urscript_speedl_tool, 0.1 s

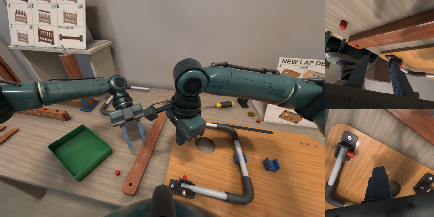R 54 325 235, 0 100 0, -47 0 88, 0. L -89 368 262, 36 66 -66, 88 -1 47, 39. Base. Head 0 40. Camera 456, 0 64 77, 100 0 0

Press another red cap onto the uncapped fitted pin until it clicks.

speedl(in_tool([0.000, 0.000, 0.000, 0.00, 0.00, 0.00]), a=5) # right
rq_move(255) # right
speedl(in_tool([0.000, 0.000, 0.000, 0.00, 0.00, 0.00]), a=5) # left
rq_move(164) # left
set_base([0.022, -0.022, 0.21])
set_head([0.00, 0.00])
